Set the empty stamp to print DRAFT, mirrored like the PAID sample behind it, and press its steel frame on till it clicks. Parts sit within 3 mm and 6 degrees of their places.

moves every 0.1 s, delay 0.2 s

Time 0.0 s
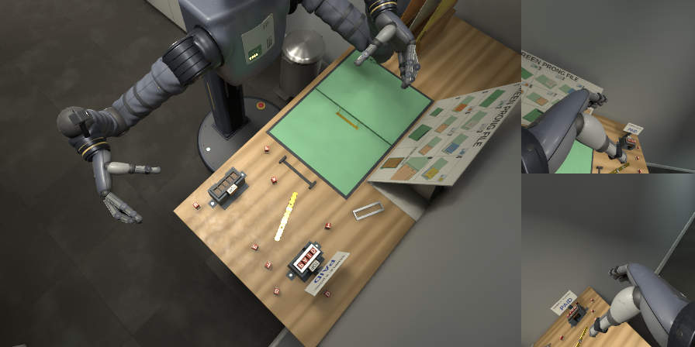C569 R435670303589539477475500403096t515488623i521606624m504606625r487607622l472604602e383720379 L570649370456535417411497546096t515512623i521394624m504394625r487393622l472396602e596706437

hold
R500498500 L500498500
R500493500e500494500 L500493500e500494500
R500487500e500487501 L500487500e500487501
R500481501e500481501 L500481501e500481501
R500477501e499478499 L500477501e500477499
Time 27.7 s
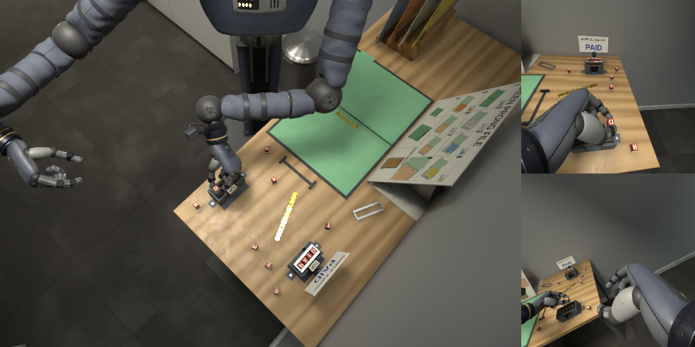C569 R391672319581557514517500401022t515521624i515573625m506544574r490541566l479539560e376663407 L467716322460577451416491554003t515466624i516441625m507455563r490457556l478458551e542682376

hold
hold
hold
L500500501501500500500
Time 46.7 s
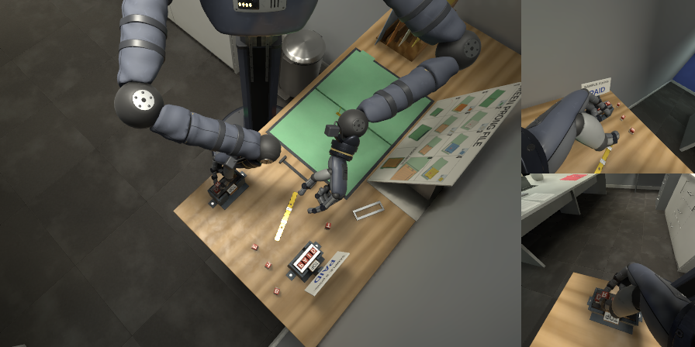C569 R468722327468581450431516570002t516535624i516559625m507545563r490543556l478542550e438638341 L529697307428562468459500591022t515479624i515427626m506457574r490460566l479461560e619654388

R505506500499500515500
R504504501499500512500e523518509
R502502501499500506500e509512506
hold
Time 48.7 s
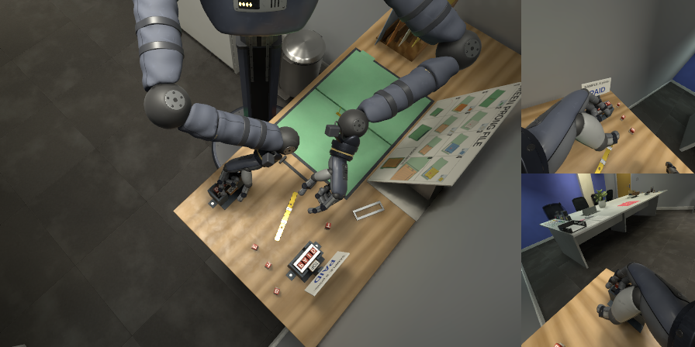C569 R479716315480570431404500528021t515521624i516572626m506543573r490541563l479539559e451640342 L529697307428562468459500591022t515479624i515427626m506457574r490460566l479461560e619654388

R512504462500468500500e478496497
R512504461500468500500r500500501e473499498
R511504461500468499500e470500499
R511505460500468499500e473496499
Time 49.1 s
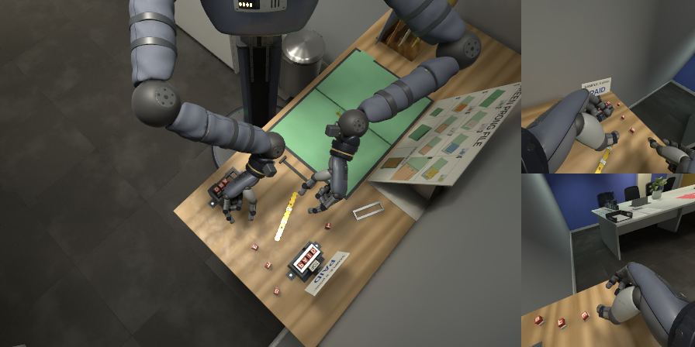C569 R485717298513570430402499481022t515521624i515573626m506543574r490541565l478539559e447635340 L529697307428562468459500591022t515479624i515427626m506457574r490460566l479461560e619654388

R512507461500468499500
R514513464499468499500
R514520470499470499500
R511525480500478500500
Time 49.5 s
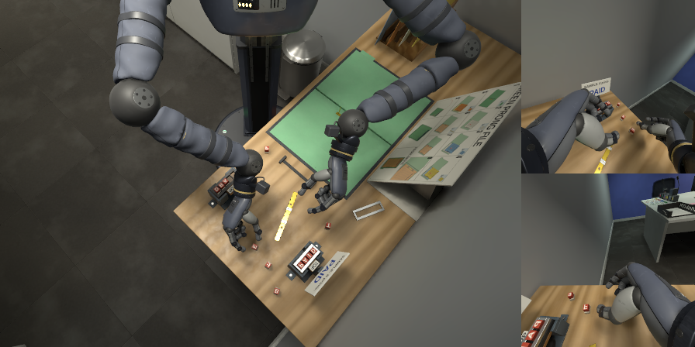C569 R492720282544570443421500438022t515521624i515573626m506543574r490541565l478539559e437634340 L529697307428562468459500591022t515479624i515427626m506457574r490460566l479461560e619654388

R508523488501486500500
R505515495501493499500
hold
hold
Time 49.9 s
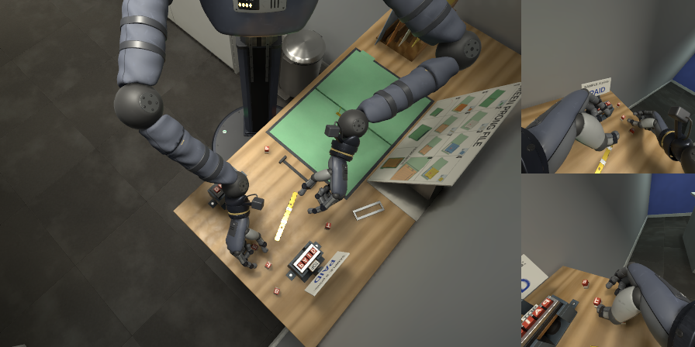C569 R497730274559570459443500418022t515521624i515573626m506543574r490541565l478539559e437638341 L529697307428562468459500591022t515479624i515427626m506457574r490460566l479461560e619654388

hold
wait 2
R504506497t500505500i500494500
R508512494
R510514493t500505500i500493500
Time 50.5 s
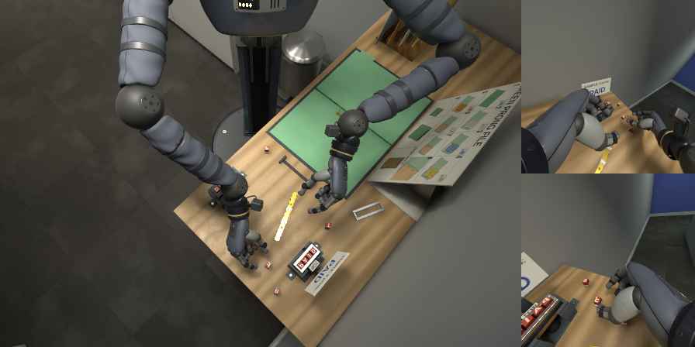C569 R497730274559569459443500418021t515522624i515573626m506543574r490541565l478539559e437640341 L529697307428562468459500591022t515479624i515427626m506457574r490460566l479461560e619654388

R509513494500501500500t500504500i500493500
R508511495t500504500i501494500
R506508497t500504500i501493500
R502504498t500504500i501493500
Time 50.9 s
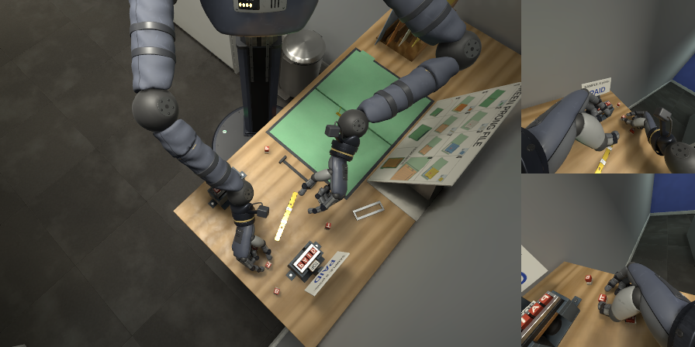C569 R501736271559569459443500418011t515528624i515564626m506543574r490541565l478539559e443645343 L529697307428562468459500591022t515479624i515427626m506457574r490460566l479461560e619654388

Rt499504500i500493500
Rt499500500
Rt500506498i501493497m500500499
Rt501512496i502489495m500500497r500500497l501500498
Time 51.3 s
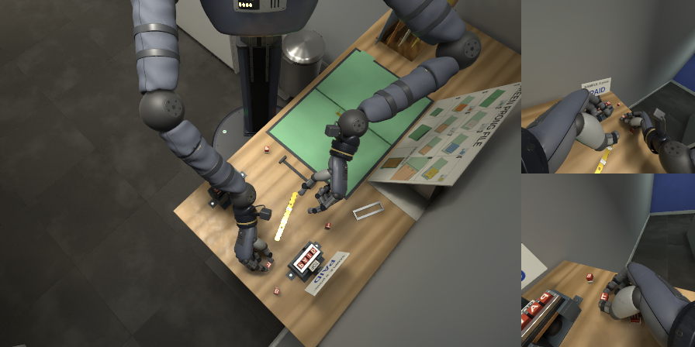C569 R502738270559569459442500418005t515531625i516558627m506543574r490541565l478539559e446648344 L529697307428562468459500591022t515479624i515427626m506457574r490460566l479461560e619654388

Rt502516495i503487494
Rm500500497r500500497l501500497
Ri502486495m500500497r500500497
R500498501m500500497l501500498
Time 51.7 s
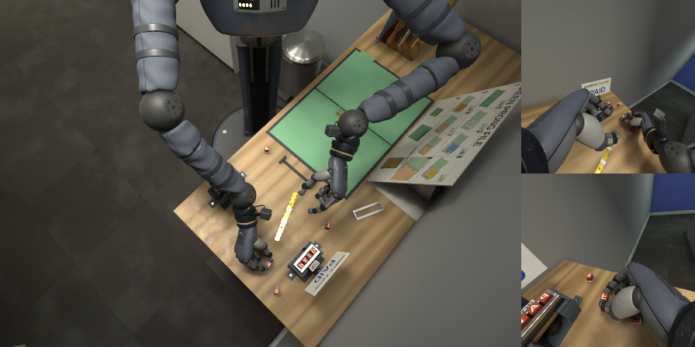C569 R502738270559569459442500418003t515532624i517556625m506544571r490541563l479539557e446648344 L529697307428562468459500591022t515479624i515427626m506457574r490460566l479461560e619654388

R500488502500502500500m500500497r500500497l500500498
R498476505500505500500
R495471515499515500500m500500497r500501497l500500498
R490473527500524500500
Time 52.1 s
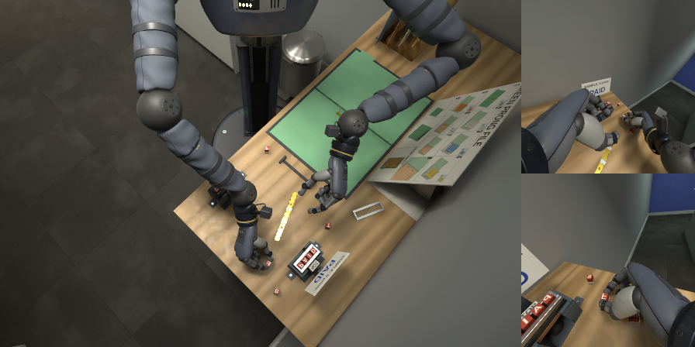C569 R502734271558569457441500419003t515532624i516556625m506544568r490540560l479540555e445646343 L529697307428562468459500591022t515479624i515427626m506457574r490460566l479461560e619654388

R488477536503529500500m500500497r500501498l500501498
R485480539505531500500
R485483540506532499500
R485483539506532498500m500501498r499501499l500501499
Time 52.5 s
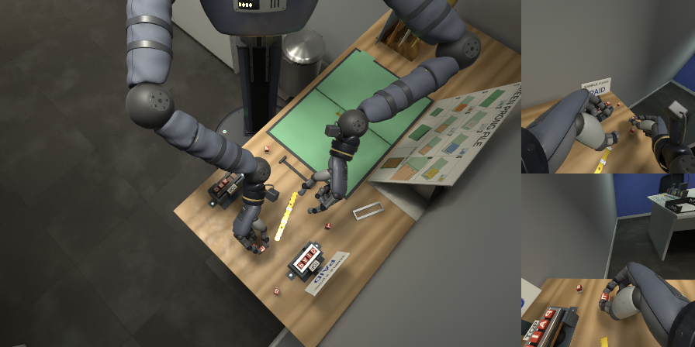C569 R497723282540570442417502445003t515532624i516556625m506544565r490541557l479540552e443638341 L529697307428562468459500591022t515479624i515427626m506457574r490460566l479461560e619654388

R484484539505531498500
R484485539505531498500
R483487540505532497500
R483490540504532496500e497509503
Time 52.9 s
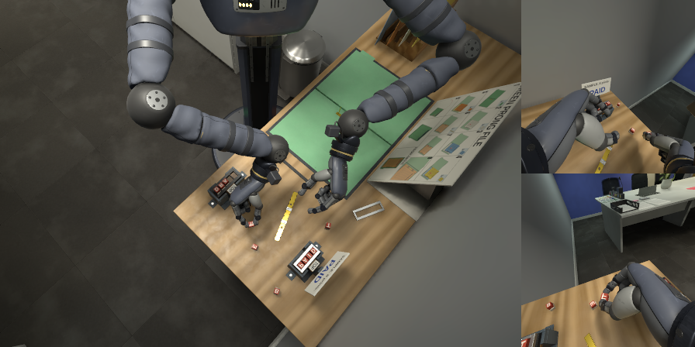C569 R490716299514575435401507487004t515532624i516556625m506545563r490542556l478541551e444638341 L529697307428562468459500591022t515479624i515427626m506457574r490460566l479461560e619654388

R483494540504532495500e498502501
R482498540504532495500e500494498
R482501539503532495500e497494498
R482504537502531495500e491500500
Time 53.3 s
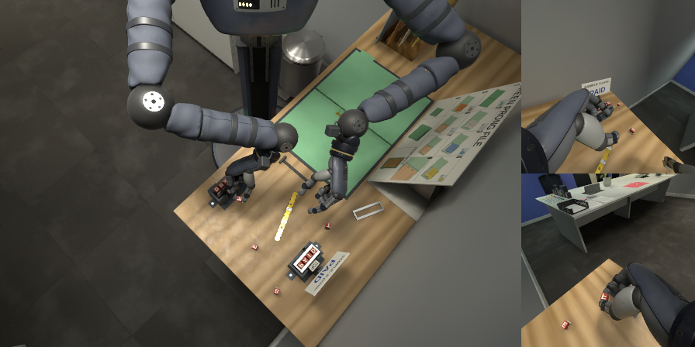C569 R482712316490579439406513533004t515532624i516556625m506545563r490542556l478541551e443640341 L529697307428562468459500591022t515479624i515427626m506457574r490460566l479461560e619654388

R485508532502527495500e489503501
R488512526501522496500e492503501
R492515516501514498500e497506502
R497516507e501507502
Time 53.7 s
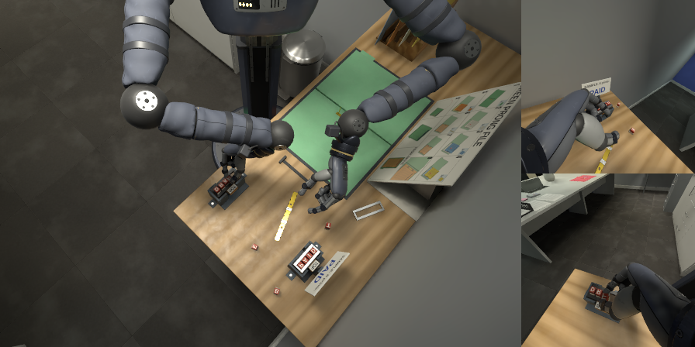C569 R475714331473581449428518567004t515532624i516556625m506545563r490542556l478541551e440639341 L529697307428562468459500591022t515479624i515427626m506457574r490460566l479461560e619654388

R499512502
R500505500
R500501500
hold
